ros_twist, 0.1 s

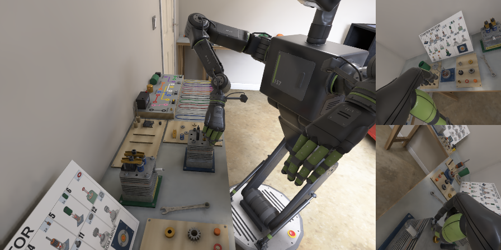R 407 -20 132, 24 -8 -97, 40 92 2, 0, tips 15 36 123, 16 59 125, 7 44 72, -10 41 64, -21 39 57. L 405 345 339, 0 0 -100, -100 0 0, 96, tips 15 12 123, 21 -106 124, 4 -106 125, -13 -107 122, -28 -104 102. Base. Camera 780 530 652, -36 -74 -56, -90 43 2

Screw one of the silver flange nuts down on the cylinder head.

right_twist: {linear: {x: -0.001, y: 0.005, z: -0.001}, angular: {x: -0.04, y: 0.03, z: -1.90}}
right_gripper: {position: 0.000}
right_thumb: {thumb_x: 0.001, thumb_y: 0.013, thumb_z: -0.004}
right_index: {index_x: 0.002, index_y: -0.012, index_z: -0.006}
right_middle: {middle_x: 0.002, middle_y: 0.000, middle_z: -0.010}
right_ring: {ring_x: 0.000, ring_y: 0.000, ring_z: 0.000}
right_little: {little_x: 0.008, little_y: 0.004, little_z: -0.016}
left_twist: {linear: {x: 0.000, y: 0.000, z: 0.000}, angular: {x: 0.00, y: 0.00, z: 0.00}}
left_gripper: {position: 0.096}
left_thumb: {thumb_x: 0.000, thumb_y: 0.000, thumb_z: 0.000}
left_index: {index_x: 0.000, index_y: 0.000, index_z: 0.000}
left_middle: {middle_x: 0.000, middle_y: 0.000, middle_z: 0.000}
left_ring: {ring_x: 0.000, ring_y: 0.000, ring_z: 0.000}
left_little: {little_x: 0.000, little_y: 0.000, little_z: 0.000}
cmd_vel: {linear: {x: 0.000, y: 0.000}, angular: {z: 0.00}}
